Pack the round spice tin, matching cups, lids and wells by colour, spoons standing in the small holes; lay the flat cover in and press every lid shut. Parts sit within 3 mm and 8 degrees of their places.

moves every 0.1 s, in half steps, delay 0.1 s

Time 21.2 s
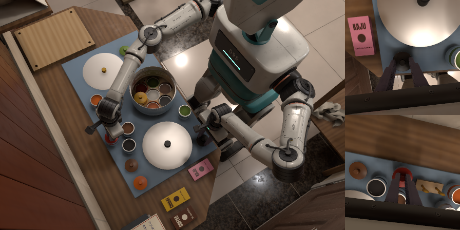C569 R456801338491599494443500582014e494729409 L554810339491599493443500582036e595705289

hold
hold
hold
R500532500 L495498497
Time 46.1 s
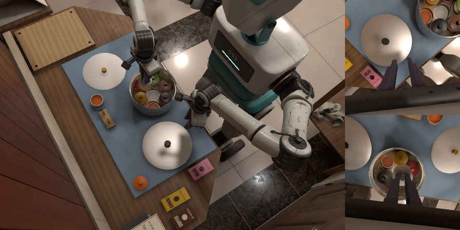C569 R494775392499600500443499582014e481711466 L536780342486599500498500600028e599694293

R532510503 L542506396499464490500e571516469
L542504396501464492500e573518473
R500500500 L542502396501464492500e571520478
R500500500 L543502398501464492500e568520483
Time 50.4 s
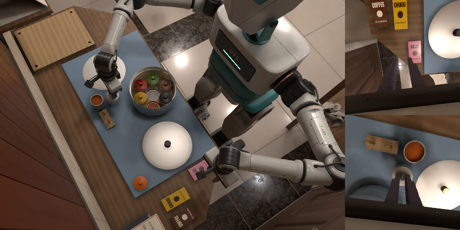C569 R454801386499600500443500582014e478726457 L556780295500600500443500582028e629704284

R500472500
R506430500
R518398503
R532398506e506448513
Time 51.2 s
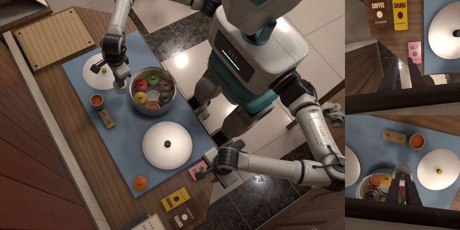C569 R469773389499600500443500582014e480713463 L555780294500600500443500582028e629704284

R600492513
R600508513
R597518513e502496506
R581520511e501496502
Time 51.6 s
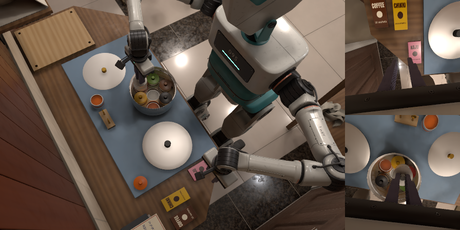C569 R490774391499600500443500582014e481712466 L555780294500600500443500582028e629704284

R560514508e500498497
R535508504
hold
hold
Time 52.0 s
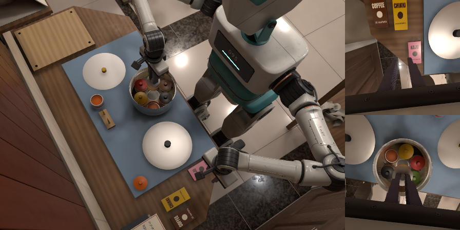C569 R499776392500600500443500582014e481712465 L555780294500600500443500582028e629704284

hold
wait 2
R497500500
hold
hold
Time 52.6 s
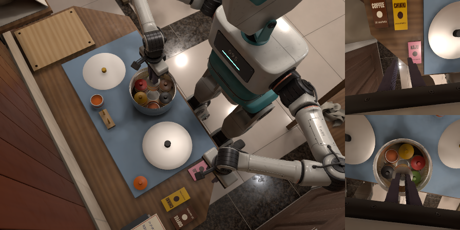C569 R499776392500600500443500582014e481712465 L555780294500600500443500582028e629704284

hold
R500540500
R500578500
R500590500
R500580500
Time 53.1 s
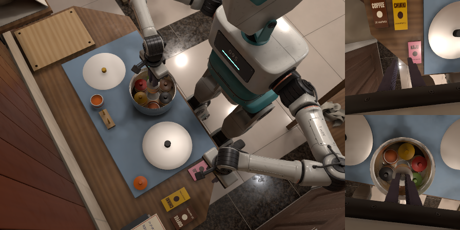C569 R498787392500600500443500582014e479718465 L555780294500600500443500582028e629704284

R500564500
R500546500e499512496
R500528500e500506494
R500516500500500500514
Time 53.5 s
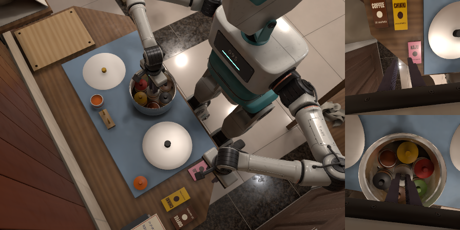C569 R498800392500600500443500582014e479722464 L555780294500600500443500582028e629704284

R501508502
hold
hold
hold
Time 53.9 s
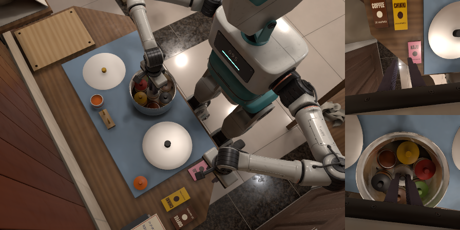C569 R499800392500600500443500582028e479723464 L555780294500600500443500582028e629704284

hold
R497500500500502500500 L494502500500500500508
R492474499500512500500 L465510499500500503500
R480446496500524500540 L431518497497500505500e440486502
R460438490500532500540 L409522497495500507500e420486506
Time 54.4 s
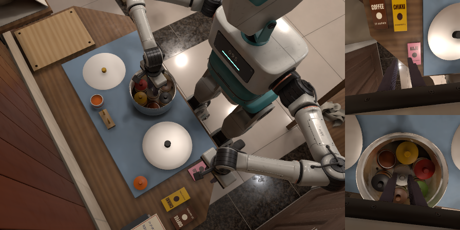C569 R497797392500600500448500586028e479720465 L550782294499600500443500582030e622703284

R437446486500536500540 L400522495495500507500e413494510
R422464484500538500539 L394522495494500508500
R413478480500538500500 L394520495494500508500
R411492480500538500500 L395522496495500510500
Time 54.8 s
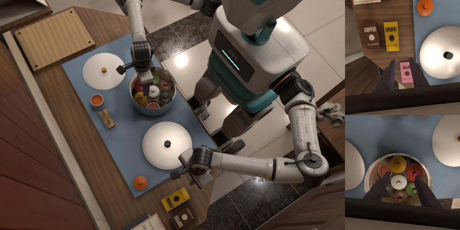C569 R483787389500600500473500596076e479717464 L528786293494600496443500582036e602703287

R411502480500536500500 L395524496495500510500
R411510480501536502500 L397530495494500508500
R411516480500538503500 L400538495494500508500e420528536
R413522480498538501500 L405546495494500511500
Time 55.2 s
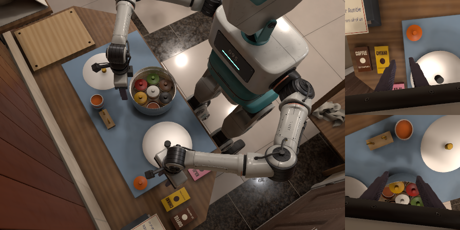C569 R464787385501600501501499600076e479719457 L506792293489599492443500582036e584709294

R413528480498538501500 L411550496495500510500
R416534480500538503500 L427546495495500507500
R420538482500536503500 L448538495495500507500
R440540486500530503500 L473520497
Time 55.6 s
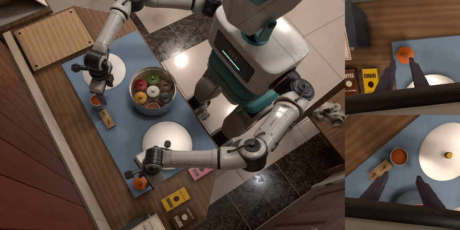C569 R445794381501600500530499595076e479723446 L489802292485598489443500582036e571718301

R462538491500522503500 L490506498
R480522496500512503500
R493508498
hold
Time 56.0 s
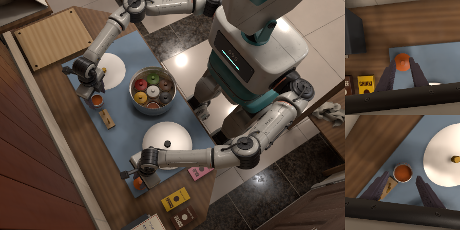C569 R438800380500600500543500590076e479726442 L486804292483598488443500582036e571719302

hold
R501524502
R503542503
R503534503
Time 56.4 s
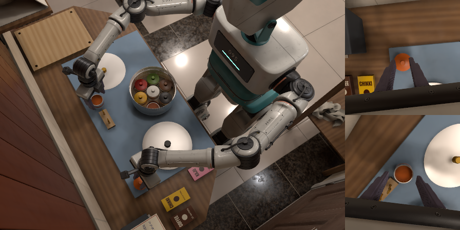C569 R438803380500600500543500590076e479728442 L486804292483598488443500582036e571719302

hold
hold
R500500500500500500460
R500500500500500500460
R500500500500500500460
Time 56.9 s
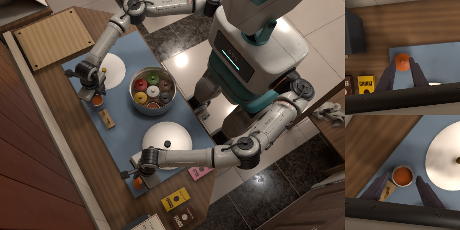C569 R438806380500600500543500590076e479729442 L486804292483598488443500582036e571719302

hold
R500500500500500500460
R500500500500500500490
R502496499500502500490
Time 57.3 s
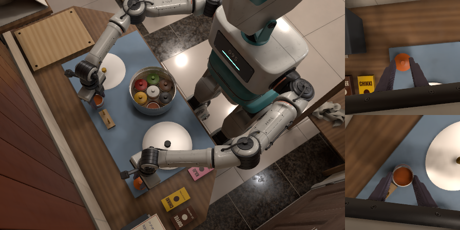C569 R438806380500600500543500590055e479729442 L486804292483598488443500582036e571719302

R504472499500510500490
R510446499500522500500e499468508
R523432499500530500500e499460514
R536432498500534500500e499460517
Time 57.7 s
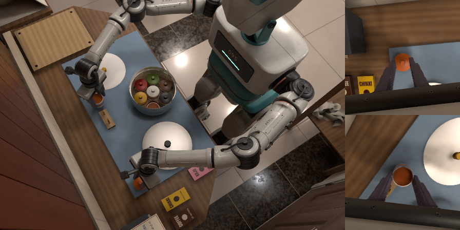C569 R440798380500600500553500585055e479724444 L486804292483598488443500582036e571719302

R549436495500534500500e501462523
R560446495499534498500
R568456496499534498500
R573466495500536497500
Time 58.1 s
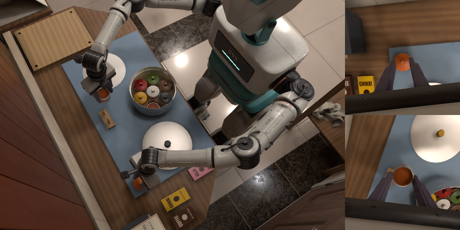C569 R451785379499600499573501569055e479716450 L486804292483598488443500582036e571719302

R577474494502536499500
R578478492502536499500
R580484494499534498500
R580490494499534498500
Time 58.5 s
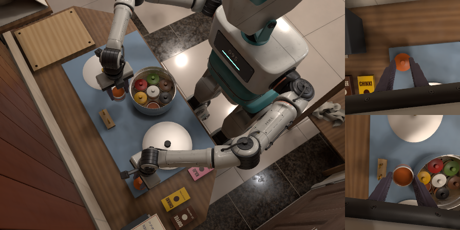C569 R468780377499600500588501547055e480713452 L486804292483598488443500582036e571719302

R580496494502536499500
R581498492502536499500e505482490
R581500492499534498500e505484490
R580504494499534498500e505486488
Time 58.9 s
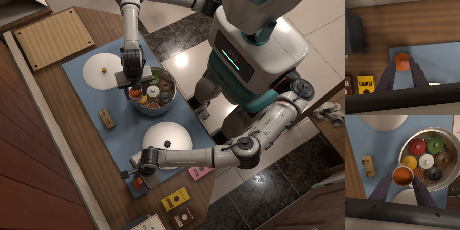C569 R485779376499600500597501522055e481709450 L486804292483598488443500582036e571719302

R565506496500528497500
R549506495502522499500
R526504499
hold
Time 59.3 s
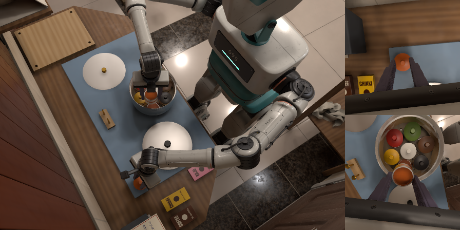C569 R498780374500600500600500503055e482708447 L486804292483598488443500582036e571719302

R500500500
hold
R500506497
R500538500
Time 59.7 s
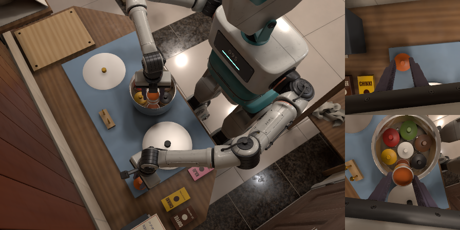C569 R499780374500600500600500503055e481708447 L486804292483598488443500582036e571719302

R500572500 L500502500
R500586500 L500508500
R499582498 L501516502
R500564500 L501518502
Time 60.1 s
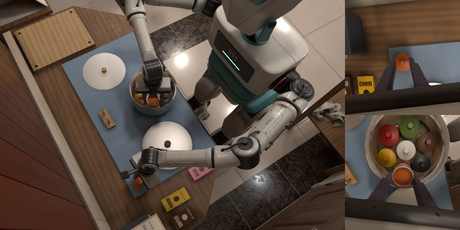C569 R499795374500600501600500503055e480716445 L486805292483598488443500582036e571720302

R500546500 L500518500
R500530500 L502518499
R500516500 L503516500
R500506500 L501510502
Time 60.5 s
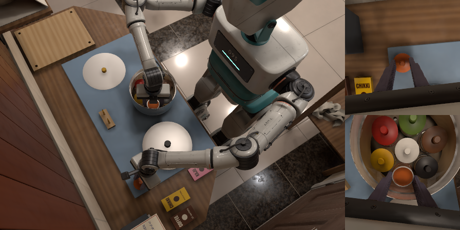C569 R499805374500600500600500503055e479720445 L487809292483598488443500582036e570722302

hold
hold
R500504500500502500510 L499500498500500500464
R500504500500502500506
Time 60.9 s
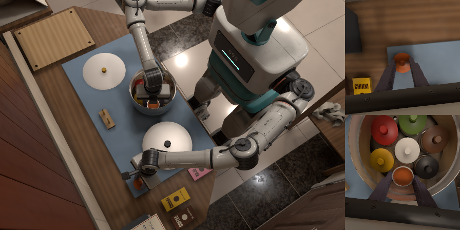C569 R499805374500600500600500503055e479720445 L487810292483598488443500582036e570722302

hold
hold
hold
hold
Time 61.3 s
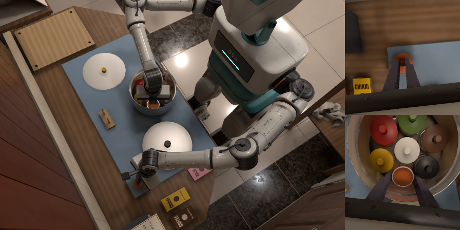C569 R499805374500600500600500503061e479720445 L487810292483598488443500582014e570722302

R500494500 L500498503
R498466501 L502480511500504500500
R498436501e504462510 L504458526500508500500
R500414500498498501500 L507450542500510500500
R494410500500496500467 L508454554500512500500
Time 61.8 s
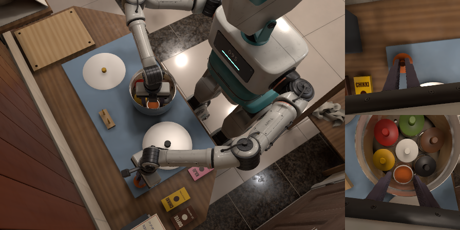C569 R498796374500600500600500503061e480714446 L487804296482598489446500584014e572717301

R463430498500488500500 L507458560500512500500
R431454494500480503500 L506462564502512499500
R413476492500476503500 L507466568502512499500
R404492491500476503500 L510470569502512499500e501466513
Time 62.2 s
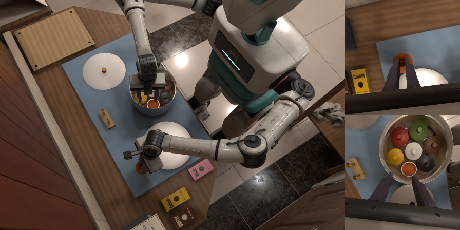C569 R488782374499600499599501514031e481711449 L489795309481598490454500589014e573710302

R401504491500476506500 L510470569500512500500e498468515
R403510490500476506500 L508472570499512498500e495476515
R404516491498476504500 L508476570502514499500e495478515
R404520491498476504500 L508478570502512499500e493480517
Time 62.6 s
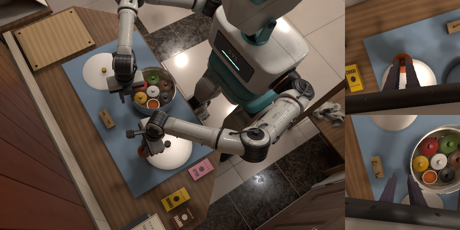C569 R467783372497600499595503531028e480714446 L491789325480598491463501593014e572703305

R406526490497474505500 L510480571502512499500e490484519
R413532492497476505500 L508480573500512500500
R434536494498480504500 L509484574500512500500
R455534494498484504500 L509486574500512500500
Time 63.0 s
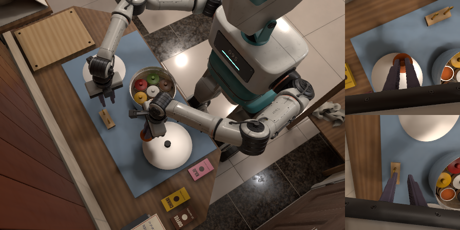C569 R448789370496600497588505547028e480720441 L493784340480598494471500596014e570700310

R478522496 L511490573502512499500
R493508498500498503500 L509492574502512499500
L509494574500514500500
L509498574501512502500
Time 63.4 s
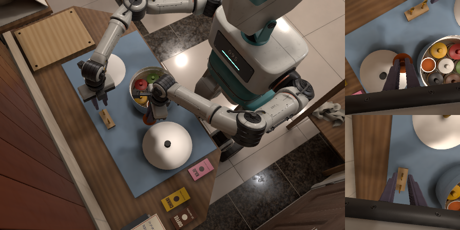C569 R444793370494600496585507552028e480721440 L495782356480598496480501598014e566698316

L509504574501512502500
L508508573502512499500e479496537
L507510560502510499500
L506510543500508500500
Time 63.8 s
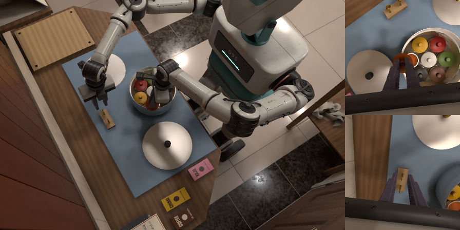C569 R444793370494600496585507552028e480721440 L498783372480598498489500599014e562697323

L504508523
L501504507
hold
hold
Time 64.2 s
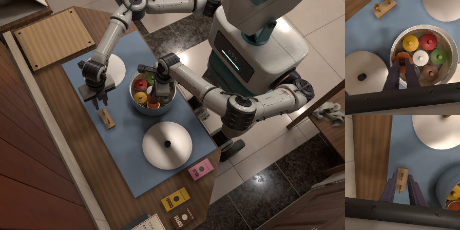C569 R444793370494600496585507552028e480721440 L498784376479598498492500600014e561697325

L500528497
L499558496
L500562497
L500548500
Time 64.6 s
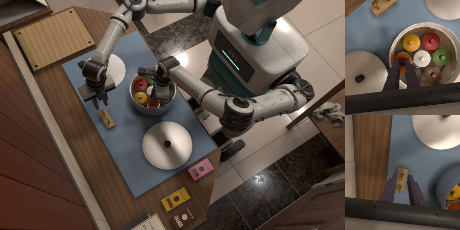C569 R444793370494600496585507552028e480721440 L498792376480598498492500600014e559702325

L500534500
L500524500
L500520500
L500522500
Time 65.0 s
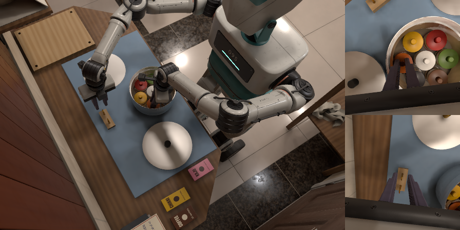C569 R444793370494600496585507552028e480721440 L498799376479598498492500600014e558705325

L499526498
L499534498
L499534498
L499532498
